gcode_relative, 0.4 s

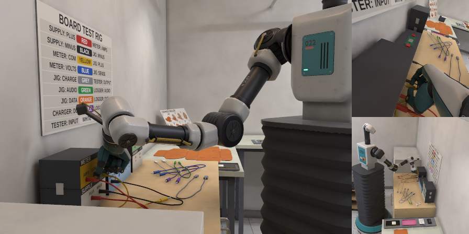R 534 -360 962, 35 -18 -92, -70 -70 -13, 0, tips 17 39 106, 18 58 108, 7 45 62, -10 42 56, -22 42 51. Base. Camera 823 428 1198, -57 -82 -8, -82 57 -1

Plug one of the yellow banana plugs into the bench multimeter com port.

G91 G1 X3.1 Y-1.6 Z-1.7
